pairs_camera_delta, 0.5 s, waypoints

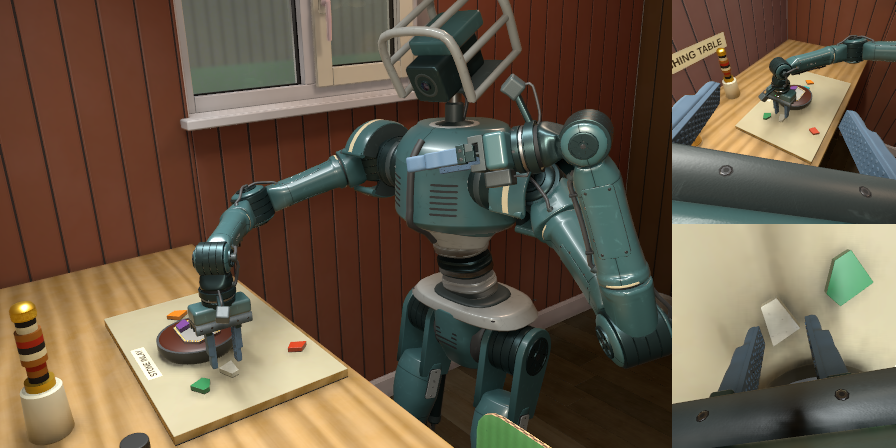R -215 261 1171, 5 95 31, -87 20 -46, 38. L 139 -85 865, -85 11 52, 51 -6 86, 110. Base. Camera 649, -6 -95 -31

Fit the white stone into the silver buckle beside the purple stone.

R: position x=+2 y=+13 z=+5 rotation rx=+0.0 ry=+0.2 rz=+0.0 | L: position x=+0 y=+0 z=+0 | base forward=+0 left=+0 turn_left=+0.0
